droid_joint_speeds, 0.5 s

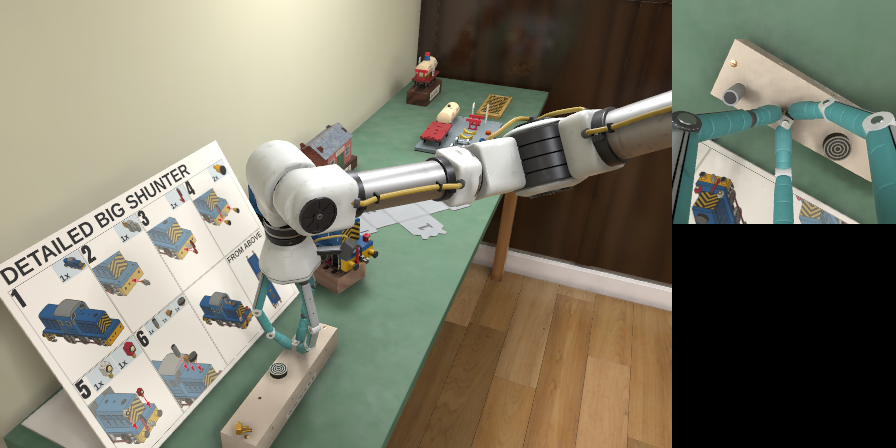R joints 53 20 -66 84 51 -98 -37, 606 -87 51, 0 -7 -100, -4 100 -7, 9, tips 0 -9 200, 11 5 200, -11 5 200. Torso joints 457. Base. Camera 241 507 676, 39 -77 -51, -89 -45 1

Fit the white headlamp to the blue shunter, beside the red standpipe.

[0.03, 0.01, 0.04, 0.06, 0.03, -0.08, 0.04, 1.00, 0.000, 0.000, 0.000, 0.000, 0.000, 0.000, 0.000, 0.000, 0.000, 0.000, 0.000, 0.000, 0.000]
